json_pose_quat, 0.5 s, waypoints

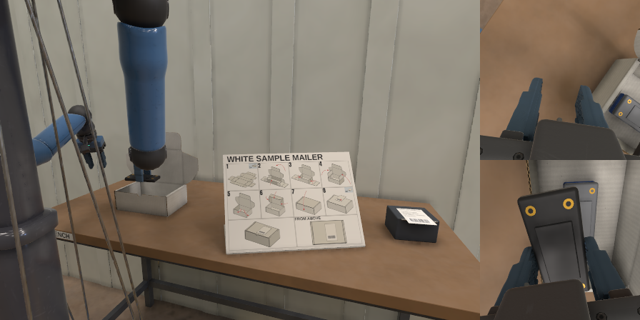R 472 -12 994, 4 2 -100, 100 -8 4, 54. L 519 201 1027, 38 4 -92, 20 -98 4, 40. Base. Camera -554 -475 1296, 97 8 -22, 8 -100 -1
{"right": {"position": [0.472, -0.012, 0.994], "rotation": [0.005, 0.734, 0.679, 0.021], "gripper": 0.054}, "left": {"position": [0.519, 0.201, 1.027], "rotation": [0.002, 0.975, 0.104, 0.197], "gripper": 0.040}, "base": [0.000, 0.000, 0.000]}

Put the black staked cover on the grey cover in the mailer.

{"right": {"position": [0.472, -0.013, 0.994], "gripper": 0.040}, "left": {"position": [0.519, 0.200, 1.027]}, "base": [0.019, 0.050, -0.154]}
